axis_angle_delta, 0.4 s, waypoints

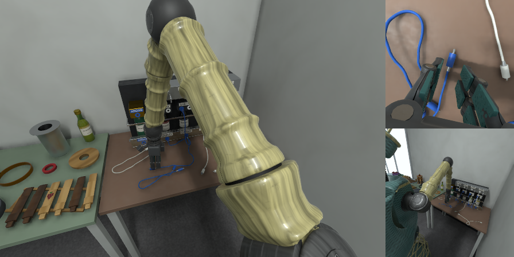R 721 -337 53, 5 6 -100, 82 -58 0, 34. Base. Head -42 37. Camera 114 -59 762, 59 -53 -60, -67 -74 0

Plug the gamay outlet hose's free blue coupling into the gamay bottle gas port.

position: -0.5 0.0 -3.4; rotation: 0.03 0.19 -0.98 0.8
base: 0.0 0.0 0.0
head: 0.2 0.0
